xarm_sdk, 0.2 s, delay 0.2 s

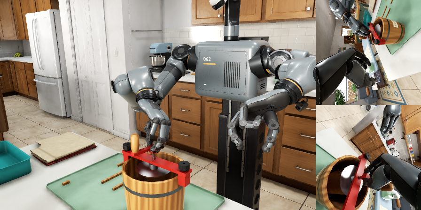R 603 32 257, 35 -2 -94, 17 99 4, 11, tips 17 32 124, 25 60 125, 6 59 124, -14 43 56. L 577 315 328, 68 19 -71, -27 96 -1, 39, tips 16 -19 124, 26 -75 125, 6 -75 124, -13 -40 67. Camera 1134 516 576, -73 -63 -26, -65 76 -3
right.set_servo_cartesian([603.2, 31.5, 256.5, 177.4, 20.3, 169.5])
right.set_gripper_position(100)
right.move_thumb(17.2, 31.8, 123.5)
right.move_index(24.6, 59.7, 124.8)
right.move_middle(5.6, 59.4, 124.3)
right.move_ring(-13.5, 42.6, 56.0)
left.set_servo_cartesian([577.3, 315.2, 327.6, -179.3, 44.7, -163.6])
left.set_gripper_position(349)
left.move_thumb(16.4, -18.9, 123.8)
left.move_index(26.1, -74.8, 124.6)
left.move_middle(5.6, -74.9, 124.5)
left.move_ring(-13.1, -40.3, 66.6)

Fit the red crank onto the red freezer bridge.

right.set_servo_cartesian([602.7, 32.1, 248.7, 177.4, 20.4, 169.6])
right.set_gripper_position(0)
right.move_thumb(22.1, 60.0, 112.4)
right.move_index(23.6, 42.8, 117.9)
right.move_middle(5.6, 47.8, 118.4)
right.move_ring(-13.4, 42.6, 56.0)
left.set_servo_cartesian([577.1, 315.2, 327.6, -179.3, 44.7, -163.6])
left.set_gripper_position(354)
left.move_thumb(16.4, -18.7, 123.8)
left.move_index(25.9, -75.3, 124.6)
left.move_middle(5.6, -75.2, 124.4)
left.move_ring(-13.3, -40.3, 66.7)
